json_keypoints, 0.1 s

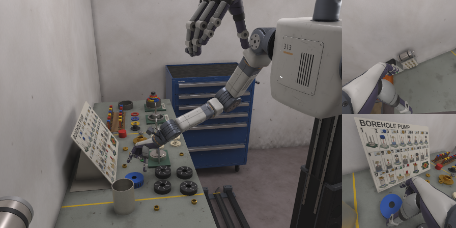R 551 -408 888, 45 21 -87, 43 -90 0, 65, tips 15 -8 124, 15 101 125, 6 44 74, -10 40 66, -21 39 60. L 530 191 1496, 0 0 -100, -100 0 0, 96, tips 15 12 123, 21 -106 124, 4 -106 125, -13 -107 122, -28 -104 102. Base. Camera 823 665 1589, -35 -85 -39, -92 38 -1
{"right": {"points": [497.5, -433.2, 992.7, 533.3, -369.4, 888.5, 569.5, -446.3, 888.5], "thumb": [15.1, -7.8, 124.4], "index": [15.5, 100.6, 125.4], "middle": [5.9, 43.9, 74.3], "ring": [-10.0, 40.1, 66.2], "little": [-21.5, 39.2, 59.5]}, "left": {"points": [530.4, 191.1, 1616.0, 472.4, 190.9, 1496.0, 588.4, 191.1, 1496.0], "thumb": [15.1, 12.0, 123.1], "index": [21.1, -105.6, 124.2], "middle": [4.0, -106.2, 125.3], "ring": [-12.5, -106.9, 121.5], "little": [-28.1, -104.4, 102.2]}, "base": [0.0, 0.0, 0.000]}

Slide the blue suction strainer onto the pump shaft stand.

{"right": {"points": [496.9, -432.5, 960.4, 533.0, -369.0, 856.1, 568.8, -446.2, 856.2], "thumb": [15.1, -7.9, 124.6], "index": [15.5, 100.9, 125.6], "middle": [5.9, 43.9, 73.7], "ring": [-10.0, 40.1, 66.3], "little": [-21.3, 39.2, 59.6]}, "left": {"points": [530.4, 191.2, 1616.2, 472.5, 190.8, 1496.2, 588.5, 191.0, 1496.2]}, "base": [0.0, -0.1, 0.000]}
